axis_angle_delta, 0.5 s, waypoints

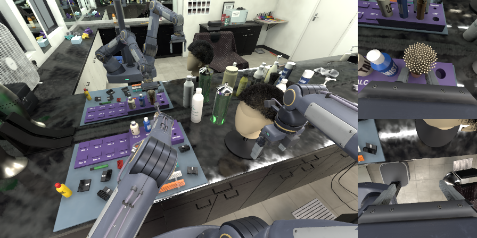R 261 -420 243, 0 0 -100, 0 -100 0, 110. L 684 -102 77, 72 0 -70, 0 -100 0, 34. Base. Camera 52 -27 682, 71 -21 -67, -29 -96 0

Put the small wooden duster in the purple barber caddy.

right position: 0.0 0.0 0.0
left position: 0.0 0.0 -1.0; gripper: 4.5
base: 0.0 0.0 0.0
